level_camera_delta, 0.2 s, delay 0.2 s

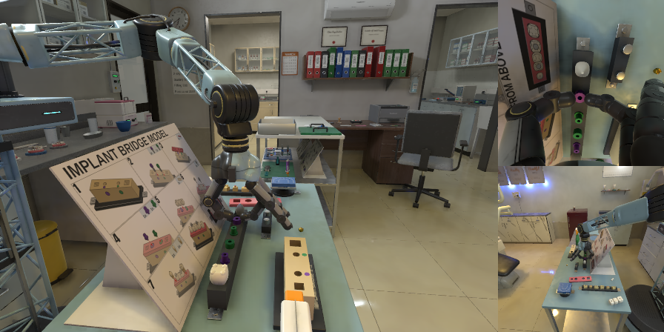R -31 315 584, 0 100 0, 99 0 -10, 13, tips 0 -21 157, 30 116 165, 0 16 159, -30 119 162. Camera 1224, 0 29 96, 100 1 0

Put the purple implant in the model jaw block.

R502463495499497499487t500504499i500503498m500494498r500494505
